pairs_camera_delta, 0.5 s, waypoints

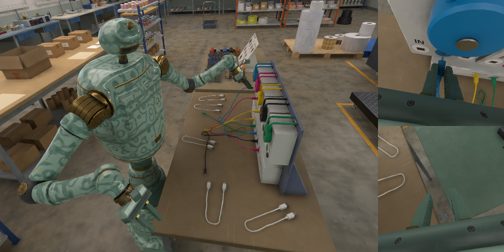R -110 315 691, 65 73 20, -39 55 -74, 32. L 383 -253 1357, 68 67 31, -21 58 -79, 13. Base. Camera 1674, -5 -81 -58

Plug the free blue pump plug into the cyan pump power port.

R: position x=+0 y=+0 z=+0 | L: position x=+1 y=+2 z=-2 rotation rx=-0.1 ry=+0.1 rz=+0.0 grip=-13 | base forward=+0 left=+0 turn_left=+0.0
